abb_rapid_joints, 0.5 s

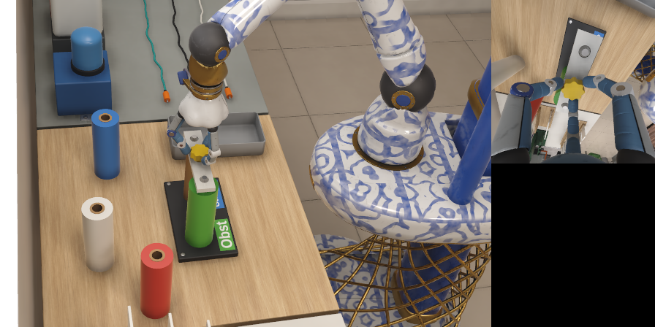R joints 24 26 49 103 -22 60 -141, 487 111 211, 1 1 -100, -99 10 -1, 36, tips 0 -26 145, 23 12 145, -22 13 145. Torso joints 457. Base. Camera 597 1152 1212, -14 -70 -70, -99 9 11
MoveAbsJ [23.7,26.2,48.8,102.8,-22.0,60.5,-141.0], vmax, fine, tool0;
g_MoveTo 35.6;
Set_thumb [0.0,-25.5,145.1];
Set_index [23.3,12.0,145.3];
Set_middle [-22.0,13.0,145.2];
Set_torso [456.8];
Set_base [0.0,0.0,0.0];

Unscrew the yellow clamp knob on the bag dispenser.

MoveAbsJ [13.3,22.6,34.6,102.5,-14.3,59.0,-84.9], vmax, fine, tool0;
g_MoveTo 41.4;
Set_thumb [0.0,-28.9,145.7];
Set_index [26.3,14.6,145.6];
Set_middle [-25.3,14.6,146.0];
Set_base [-0.2,0.0,0.0];
